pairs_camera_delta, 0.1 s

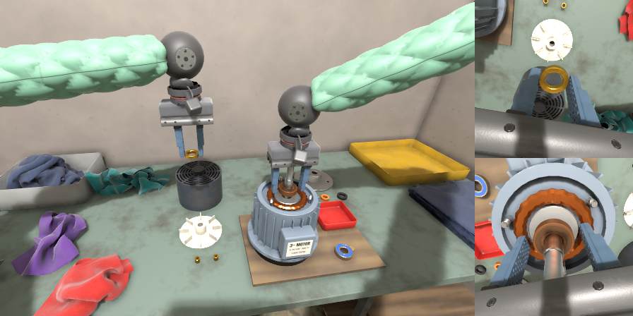R 129 73 589, 0 87 50, -99 7 -12, 62. L -110 -18 556, 0 86 50, -99 7 -12, 33. Camera 566, 0 -86 -50

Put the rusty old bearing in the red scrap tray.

R: position x=+0 y=+0 z=+0 rotation rx=+0.4 ry=+0.0 rz=+0.0 grip=-40 | L: position x=+0 y=+0 z=+0 grip=-33
